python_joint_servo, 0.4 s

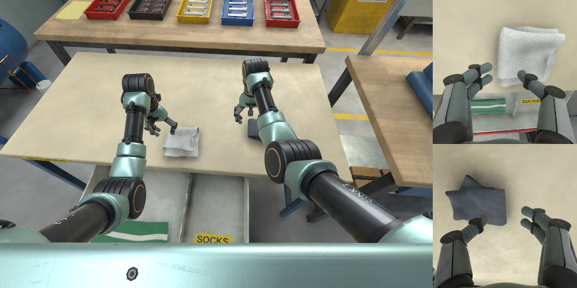R joints 47 -12 49 -12 -97 -76, 633 -137 882, -2 -7 -100, 10 99 -7, 56, tips 0 -37 146, 12 36 147, -12 36 146. L joints 30 -2 79 4 -108 86, 571 204 883, 1 -9 -100, -10 -99 9, 43, tips 0 31 146, 12 -29 147, -12 -29 147. Torso joints 762. Base. Head 0 58. Camera 128 -3 1508, 52 0 -85, 0 -100 0
right.servo_j([0.812, -0.216, 0.849, -0.216, -1.692, -1.331])
right.gripper.move(0.056)
right.move_thumb(0.000, -0.037, 0.146)
right.move_index(0.012, 0.036, 0.147)
right.move_middle(-0.012, 0.036, 0.146)
left.servo_j([0.515, -0.027, 1.380, 0.070, -1.878, 1.508])
left.gripper.move(0.043)
left.move_thumb(0.000, 0.031, 0.146)
left.move_index(0.012, -0.029, 0.147)
left.move_middle(-0.012, -0.029, 0.147)
torso.move(0.762)
base.move(0.000, 0.000, 0.000)
head.move(0.001, 1.013)

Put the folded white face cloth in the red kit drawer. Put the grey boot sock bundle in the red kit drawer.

right.servo_j([0.808, -0.219, 0.858, -0.221, -1.696, -1.331])
left.servo_j([0.512, -0.024, 1.386, 0.073, -1.880, 1.508])
left.move_middle(-0.012, -0.030, 0.147)
base.move(0.012, -0.011, 0.003)
